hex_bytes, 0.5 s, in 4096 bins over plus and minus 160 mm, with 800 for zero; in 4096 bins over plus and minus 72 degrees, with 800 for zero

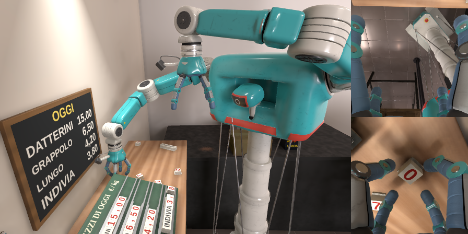R -283 532 816, 0 100 0, -7 0 100, 51, tips 0 -33 123, 33 0 123, 0 32 123, -32 0 123. L 44 142 582, 0 100 0, -68 0 73, 126, tips 0 73 123, 73 0 123, 0 -73 123, -73 0 123. Base. Camera 573, -1 31 95, 100 4 0

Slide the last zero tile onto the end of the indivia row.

80280D934800800800DA68008AD80173F8008028007488028B8800802800800800800800800000800800800800800800800800800800800800800800800
